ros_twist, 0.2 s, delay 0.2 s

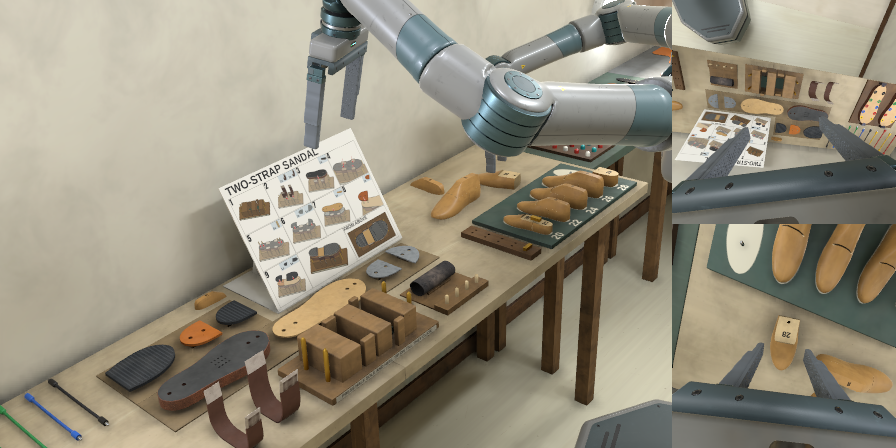R 596 -389 52, 0 0 -100, 7 100 0, 74. L 623 500 490, 20 0 -98, 0 100 0, 128. Base. Camera -21 1701 1001, 42 -78 -46, -89 -44 -8

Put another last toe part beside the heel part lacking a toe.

right_twist: {linear: {x: 0.002, y: -0.002, z: -0.111}, angular: {x: 0.00, y: 0.00, z: -0.02}}
right_gripper: {position: 0.074}
left_twist: {linear: {x: 0.000, y: 0.000, z: 0.000}, angular: {x: 0.00, y: 0.00, z: 0.00}}
left_gripper: {position: 0.128}
cmd_vel: {linear: {x: 0.000, y: 0.000}, angular: {z: 0.00}}
